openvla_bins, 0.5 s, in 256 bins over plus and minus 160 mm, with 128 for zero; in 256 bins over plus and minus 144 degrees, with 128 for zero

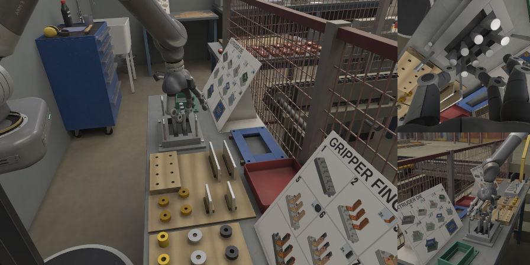R -57 -60 983, 11 83 55, 59 -50 64, 10, tips 0 -17 175, 30 95 176, 0 16 177, -30 95 176. Base. Camera 1427, -4 -85 -53

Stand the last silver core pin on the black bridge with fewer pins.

128 132 130 128 128 128 0 128 124 130 128 128 128 128 134 131 128 128 128 128 128 128
